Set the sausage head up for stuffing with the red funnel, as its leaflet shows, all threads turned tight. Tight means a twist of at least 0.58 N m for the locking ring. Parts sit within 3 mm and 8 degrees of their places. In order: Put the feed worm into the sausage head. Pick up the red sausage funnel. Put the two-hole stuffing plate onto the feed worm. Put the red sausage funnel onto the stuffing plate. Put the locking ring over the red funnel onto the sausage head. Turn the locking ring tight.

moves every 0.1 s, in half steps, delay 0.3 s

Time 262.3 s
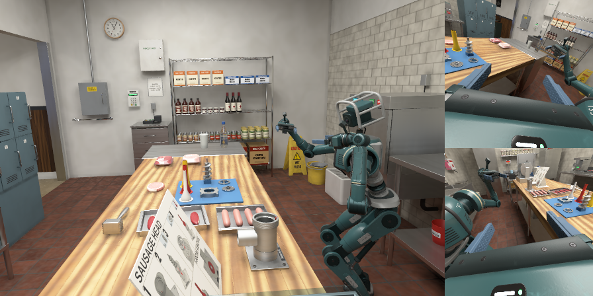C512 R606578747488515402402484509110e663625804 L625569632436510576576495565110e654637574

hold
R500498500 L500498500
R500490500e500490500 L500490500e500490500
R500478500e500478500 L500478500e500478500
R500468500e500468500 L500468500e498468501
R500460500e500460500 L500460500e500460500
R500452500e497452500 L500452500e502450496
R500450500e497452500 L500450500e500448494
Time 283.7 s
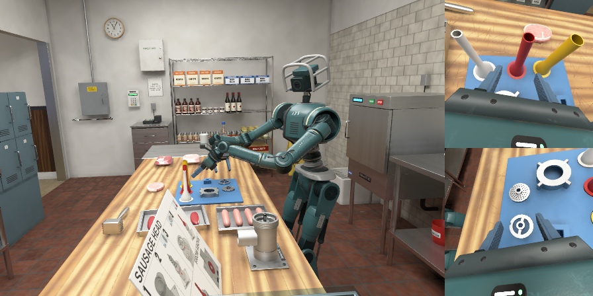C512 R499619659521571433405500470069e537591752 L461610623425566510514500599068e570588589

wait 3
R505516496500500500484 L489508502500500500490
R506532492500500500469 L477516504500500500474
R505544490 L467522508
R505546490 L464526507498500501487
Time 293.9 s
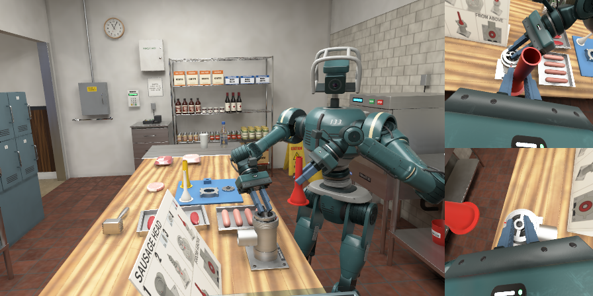C512 R534597472530571436410499457021e532574580 L559574479425566503504500600022e663578470

R498512501
R498514501
hold
hold
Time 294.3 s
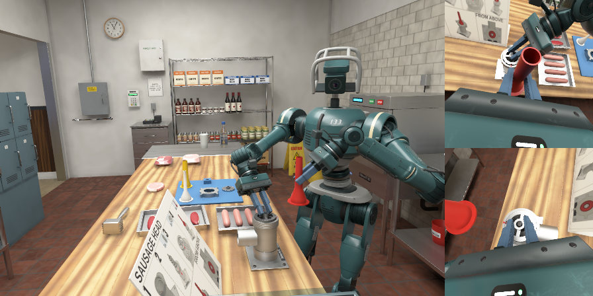C512 R534600472530571436410499456021e532575580 L559574479425566503504500600022e663578470

hold
R500500503500490500500
R500500503500480500500
R501498502500478500500
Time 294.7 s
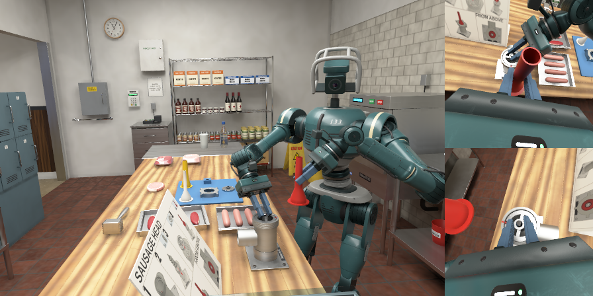C512 R534601472530571436410499457021e532576580 L559574479425566503504500600022e663578470

R503498503500478500500
R503498503500484500500
hold
hold
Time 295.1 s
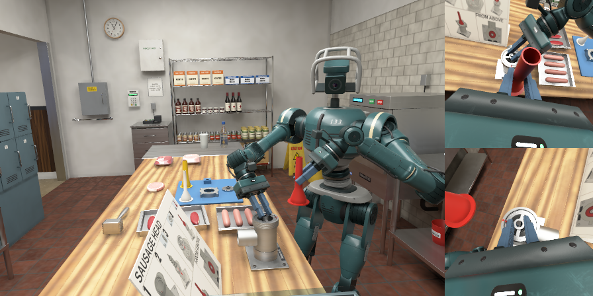C512 R534601472539571441417500444021e534572576 L559574479425566503504500600022e663578470

R501500504500496500515
hold
hold
hold
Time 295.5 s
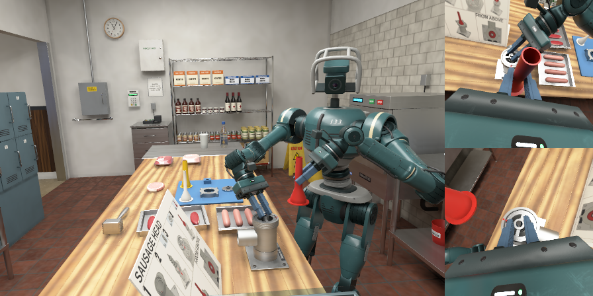C512 R534601472541571442418500442024e535572575 L559574479425566503504500600022e663578470

R502496499 L498500501
R497484505501500502500 L490500506
R489470512501502502500 L478500514
R476464521500508500500 L460502527
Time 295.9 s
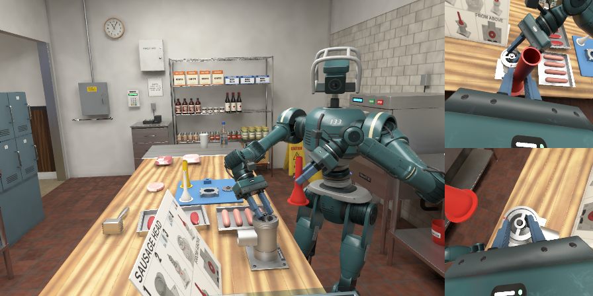C512 R534601473541571443419500441036e535571575 L559574479425566503504500600022e663579470

R464462529500516500507 L444502536
R447464536500526500500e457502551 L438500538
R438466541500534500511 L441502539
R436466542500536500500 L455502531
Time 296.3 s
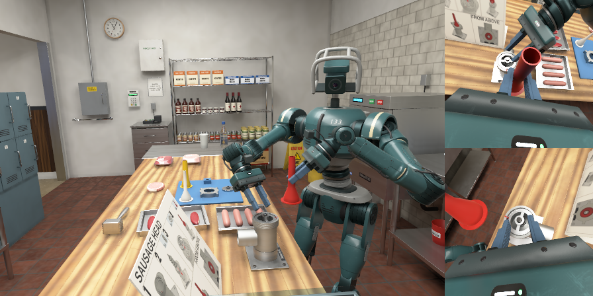C512 R529593477537571440415499447037e530571580 L551574484425566503504500600022e653579471

R441468539500532500500 L472500519
R454474530502526499500 L487500509
R469484519502518499500
R484492509500508500500
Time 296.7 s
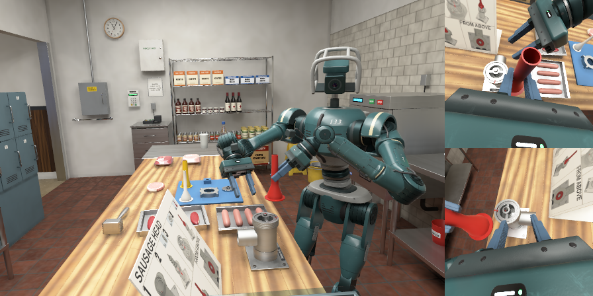C512 R516586486521571433405499470048e522571592 L541574491425566503504500600022e642580473

R494496502500502500503
R500500500
hold
hold
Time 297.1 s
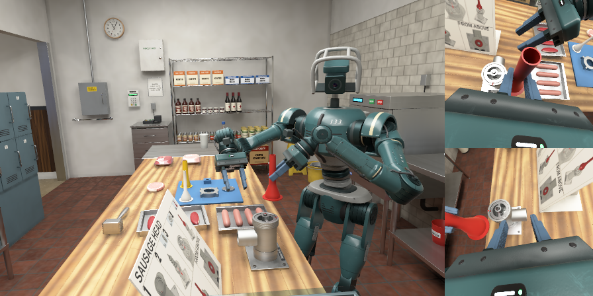C512 R512584488516571431403500478048e520571595 L540574491425566503504500600022e642580473

R500500500
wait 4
L492502485
L485504468
L477506449
L469510437500498500500
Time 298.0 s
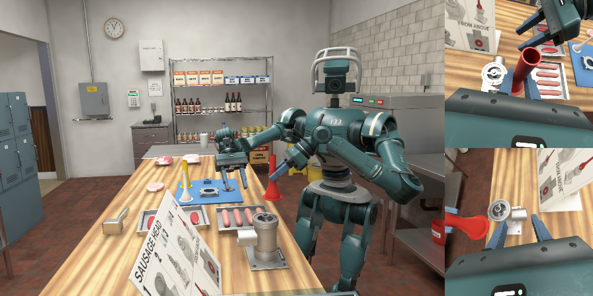C512 R511584488516571432402500478051e520571595 L540574491425566503504500600022e642580473

L470514438
L475520450
L485526471
L495530488
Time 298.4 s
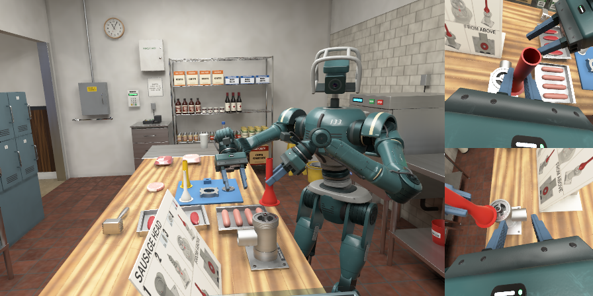C512 R512584488515571432402500478051e520571595 L534576479425566503503500600022e639578473

L500528497
L501522502
L501516502
L500512500
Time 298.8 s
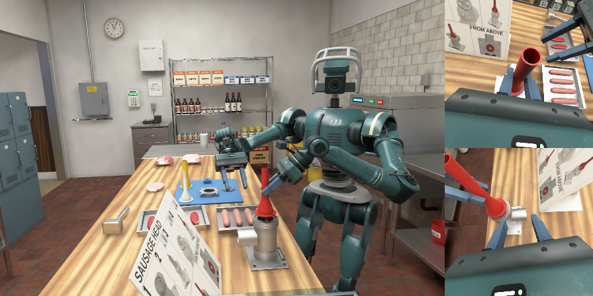C512 R511584488515571432402500478051e520571595 L531582474425566502503500600022e640580474

L500506500
hold
hold
L500504500499500498520
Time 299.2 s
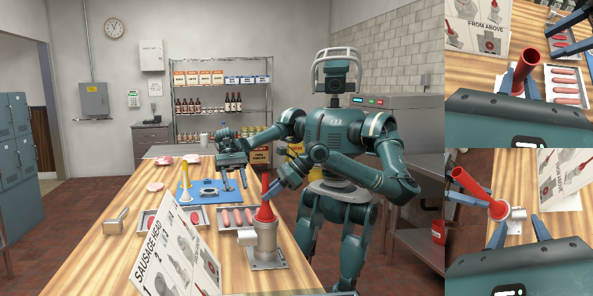C512 R511584488516571432402500478051e520571595 L532585474424565502503500600022e640581474

hold
L500500500500500500500
hold
hold
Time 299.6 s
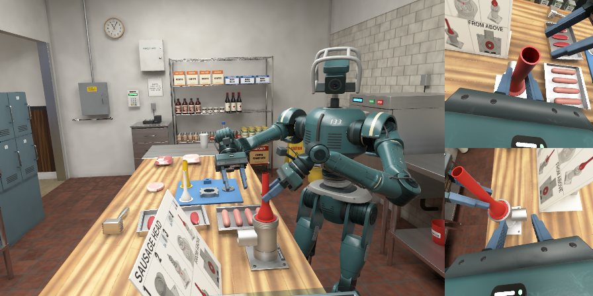C512 R511584488516571432402500478051e520571595 L532585474425566502503500600037e641582474

hold
L506498500
L518496500
L536494498
L553490496
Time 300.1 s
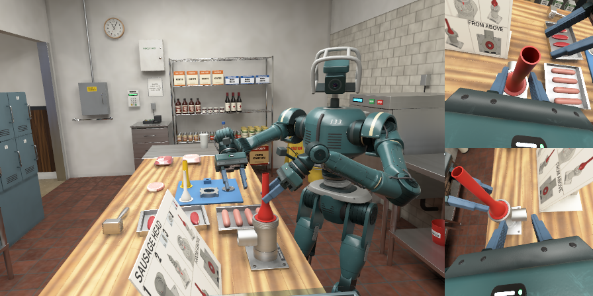C512 R511584488516571432402500478051e520571595 L532585474425566502503500600042e641582474

L562482499500500500505
L562474499
L554474498502500499503
L538478498
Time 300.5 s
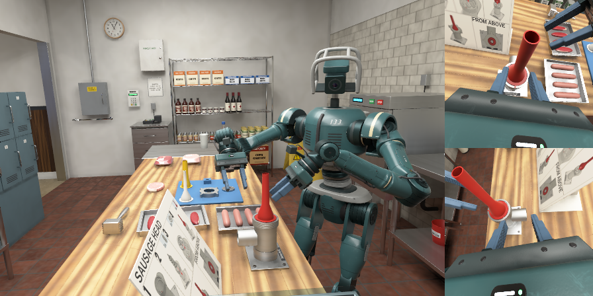C512 R512584488516571432402500478051e520571595 L543582474424565502503500600047e650581472

L521486500
hold
hold
L500500500
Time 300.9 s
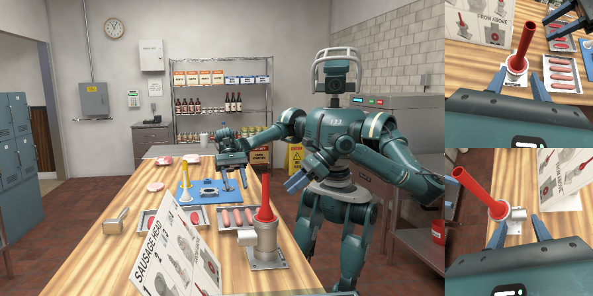C512 R512584488516571432402500478051e520571595 L551578473425566502503500600050e658579471

hold
B498498496
B493494486
B485488471
B477481457
B471476445
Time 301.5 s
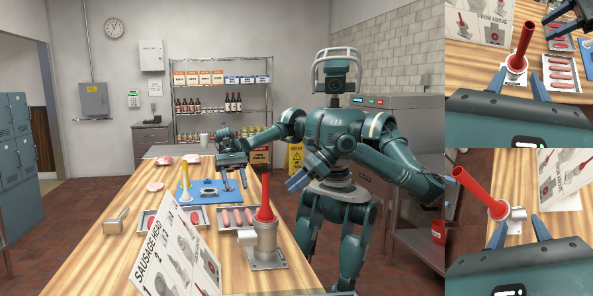C512 R511584489515571432402500478051e520571595 L551578474425566503503500600050e657579471

B466473436
B463471430
B462471429
B463472431
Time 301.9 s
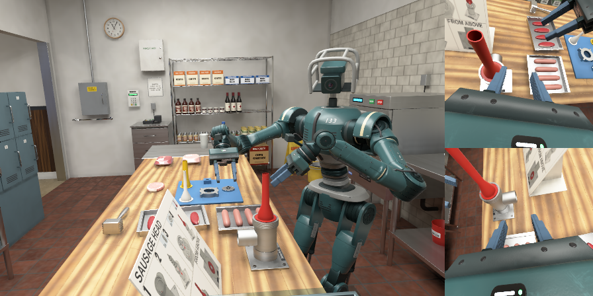C512 R502584516507571430400500490051e523571620 L539578496426566512515500599050e644579480

B466474436
B470477444
B477481455
B484487469
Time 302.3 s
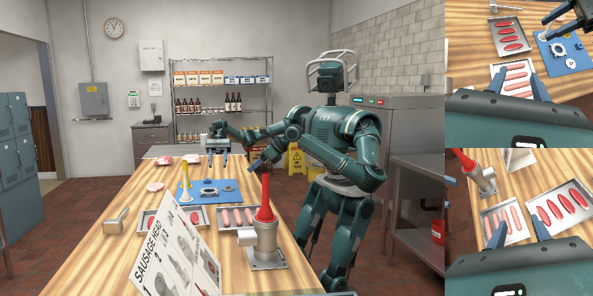C512 R493583572490571430401500514051e541571672 L525578544431566529538500592050e621579505

B492494485
hold
hold
hold
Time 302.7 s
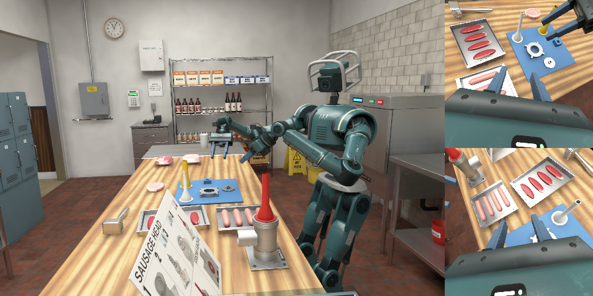C512 R494583601482571432403500526051e551571691 L522577569435566537549500587050e614579517

hold
hold
hold
R501500502 L498500501500500500505
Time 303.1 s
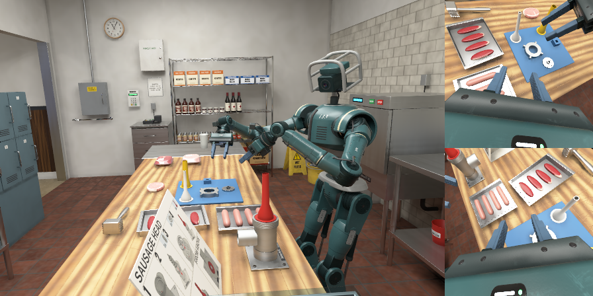C512 R494584600482571432403500526051e551571690 L522578568435566537549500587050e615579516

R503500513 L488502513500498500500
R505500530 L474506528500494500513
R511500552 L463512543500492500500
R515500569 L452516555500490503523
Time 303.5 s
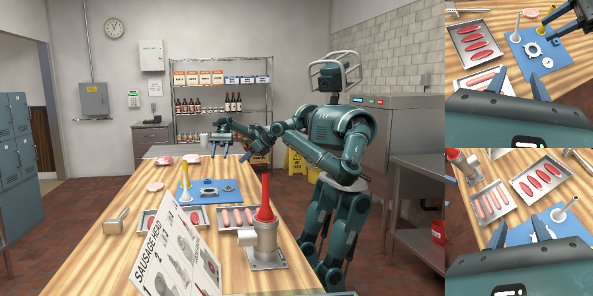C512 R494583601482571432403500526051e551571691 L521578569434566537549500587050e613579517

R519500582 L443518563500488503500
R521500591 L439522570501486502517
R522502592 L437528571501486502500
R521502591e530506580 L436532569500486503511
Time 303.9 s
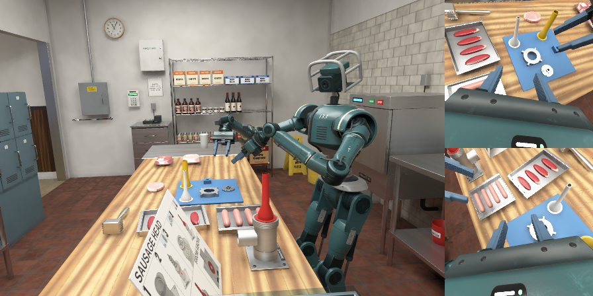C512 R497583615482571432404500526051e553575704 L511581581431565532542500591073e603581526

R520500584 L437536568500486503500
R519500576500500500500 L440540568500484503509
R513500558 L442550564500484503500
R507500539 L444558560500486503507
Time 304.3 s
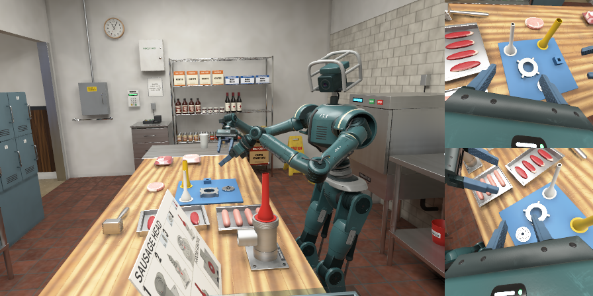C512 R502584635482571432404500526051e559577721 L497588596428565525532500595093e591583541

R505500517500498500500 L451568553500486503500
R501500504 L460576546500486503500e485510561
L469580532501488502500e487500540
L479578518501490502500e491498526
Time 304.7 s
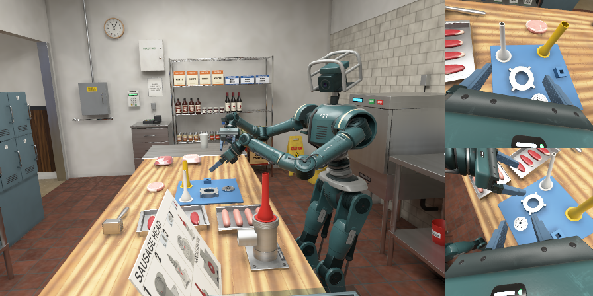C512 R504584644481571432404500526051e563577728 L486598608425564518523500597107e586584554

L488562508501492502500e495496512
L497544503500494500500e498500507
L499522498
L502508499500500500500
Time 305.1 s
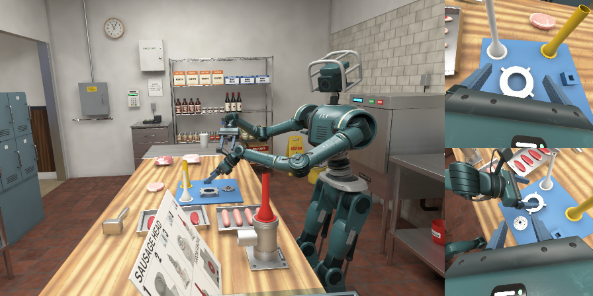C512 R504584644482571432403500526051e563577728 L480616615423563511514500599107e583585564

hold
hold
hold
L497516503e497496505
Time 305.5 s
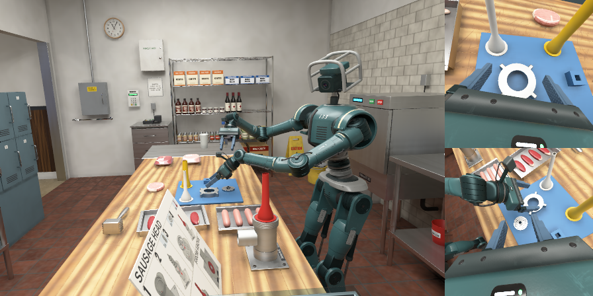C512 R504584644482571432403500526051e563577728 L480619615423563510513500599107e583585565

L492532507e495492510
L491540508e497500518
L494542505e501508520
L497540503
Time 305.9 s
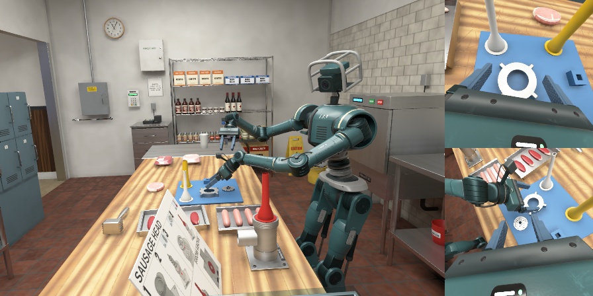C512 R504584644482571432403500526051e563577728 L479623615423563510513500599107e582584566

L500532503
L501518502
hold
hold
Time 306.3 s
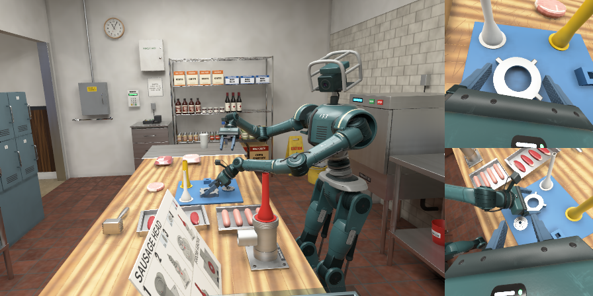C512 R504584644482571432403500526051e563577728 L478631616423563510513500599107e582586570

L499500498500500500480
hold
hold
hold
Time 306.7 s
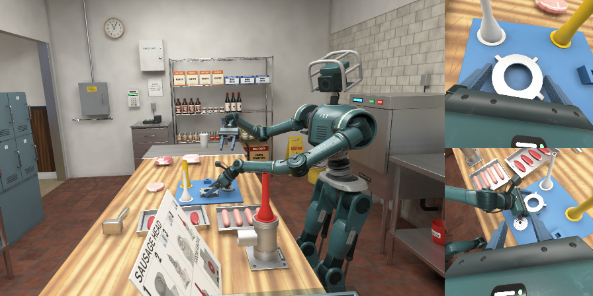C512 R504584644482571432403500526051e563577728 L478632616423563510513500599101e583586570

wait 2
L500482500
L502462499
L503430497500496503500
L509412492501492502500e485458465
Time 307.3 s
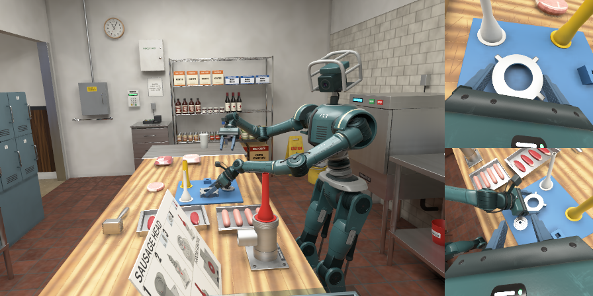C512 R504584644482571432403500526051e563577728 L478632616423563510513500599098e583586569

L517398483500490500500e487450455
L526398472500490500500e495458451
L535404464500490500500
L541410456500490500500
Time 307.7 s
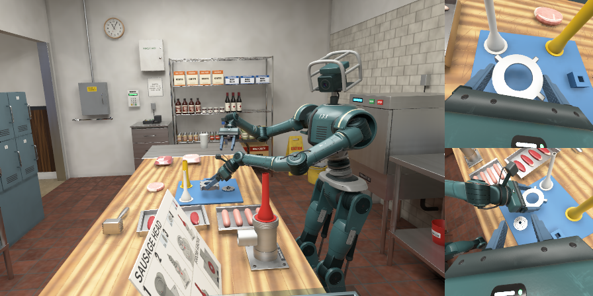C512 R504584644482571432403500526051e563577728 L480617615423563507509500600098e580579562

L549416449501490502500
L553420445501490502500
L556426440500488500500
L560432437500488500500
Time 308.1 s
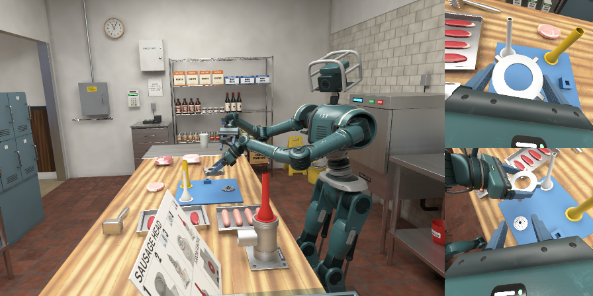C512 R504584644482571432403500526051e563577728 L488597606423563502502500600098e582573550

L564438436500490500500
L564442433500490500500
L566444432500490500500
L567448431500490500500
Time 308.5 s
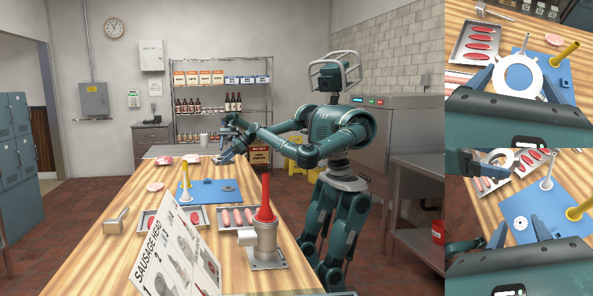C512 R504584644482571432403500526051e563577728 L501582593423563496494500600098e588568537

L569452429500490500500
L570454428500490500500
L572456427500490500500
L572458427500490500500e562476446
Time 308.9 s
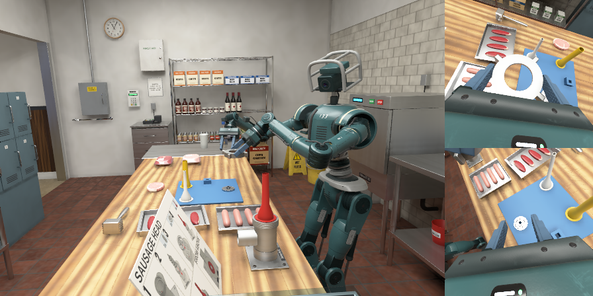C512 R504584644482571432403500526051e563577728 L515571579423563490487500599098e597564525

L569460429500490500500e566476448
L561464436498492501500
L547472451498494501500
L532480467500496500500
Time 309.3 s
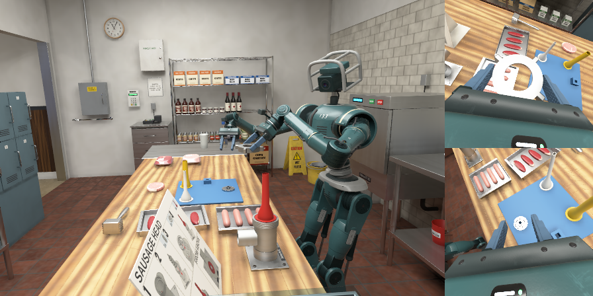C512 R504584644482571432403500526051e563577728 L530562563424563485480500598098e610560513

L515488484
hold
L500498500
hold
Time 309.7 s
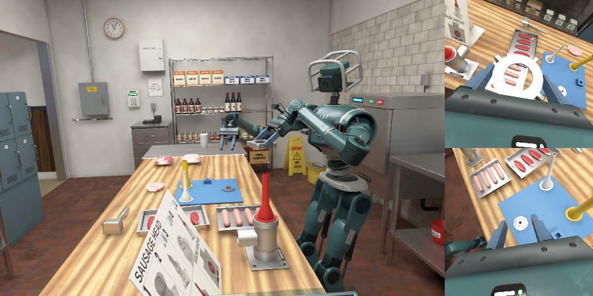C512 R504584644482571432403500526051e563577728 L540557554425563482477500597098e618558509

hold
B503503502
B507508506
B512515510
B517520513
B521525516
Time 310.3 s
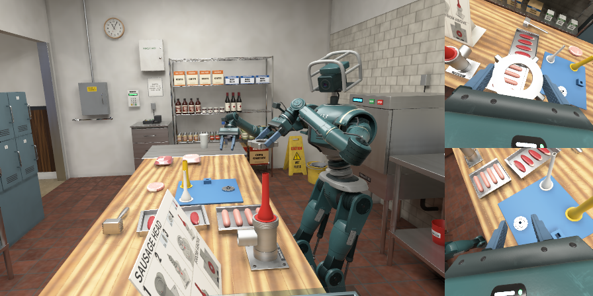C512 R503583643482571432403500525051e562577726 L540556553425563481476500597098e618558507

B524529518
R500500500 B527532521
B529534523
B530536523
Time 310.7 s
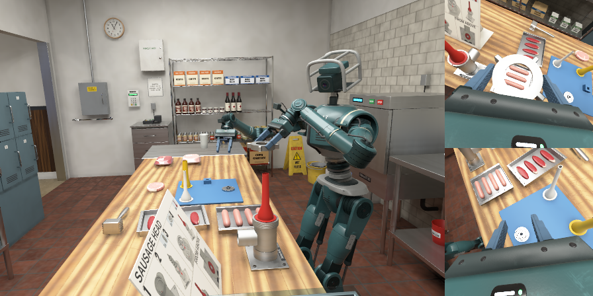C512 R498584625485571431402500521051e552577709 L538557537426563478472500596098e618558493

B530536523
B529535523
B528533522
B526531520
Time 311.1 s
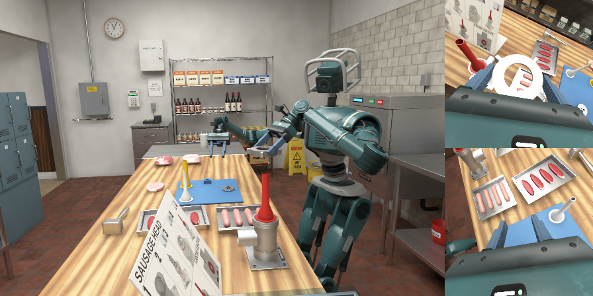C512 R491584601489571430401500515051e541577691 L536557515427563474466500594098e618558478

B523527518
B519523515
B515518512
B510512508
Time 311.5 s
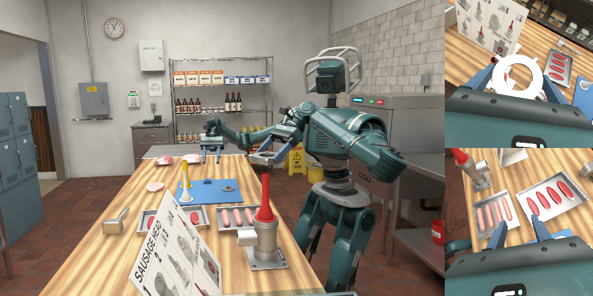C512 R484584570494571430400500508051e527577661 L536557487429563469460500591098e621558456

B505506505
hold
hold
hold
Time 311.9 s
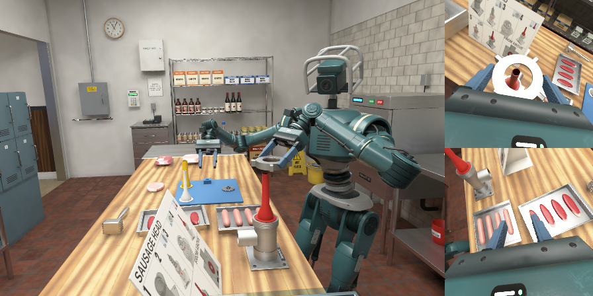C512 R483584557497571430400500505051e523577652 L537557476430563467457500590098e623558449

hold
hold
hold
hold
